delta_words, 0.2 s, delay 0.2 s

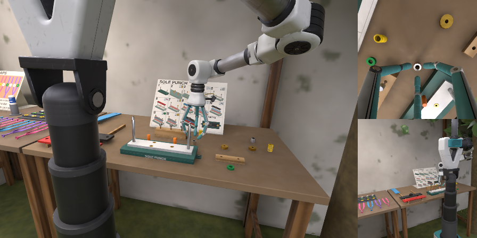R 82 305 759, 0 100 0, -20 0 -98, 32, tips 0 -23 200, 20 11 199, -20 11 200. Base. Camera 351, 1 29 96, 100 -4 0

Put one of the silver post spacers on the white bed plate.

R down 18 near 1 tipaway 0 open 1t500500500i500500499m500500500
